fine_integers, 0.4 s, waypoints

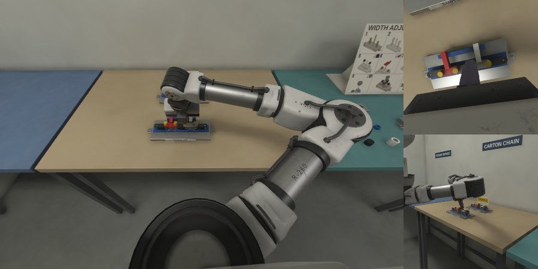R 676 33 63, 36 -2 -93, -6 -100 0, 0. Camera 243 -5 505, 62 -4 -78, -6 -100 0
67643,3261,6317,30743,-855,5754,0

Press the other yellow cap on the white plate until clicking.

67718,5282,7157,30815,-833,5495,0
